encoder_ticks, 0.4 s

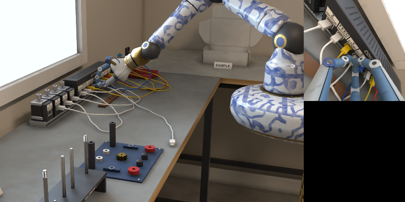R joints 36 61 37 95 11 -21 22, 752 -72 59, 82 5 -57, 26 -92 29, 5, tips 0 -14 146, 2 1 140, -11 10 146. Torso joints 584. Base. Camera 111 1491 527, 25 -92 -31, -96 -27 2
2459,2739,2470,3124,2172,1812,2304,5,0,-14,146,2,1,140,-11,10,146,584,0,0,2048

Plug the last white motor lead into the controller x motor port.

2399,2719,2412,3123,2208,1783,2276,0,0,-3,140,-2,-1,138,3,-2,137,584,0,0,2048
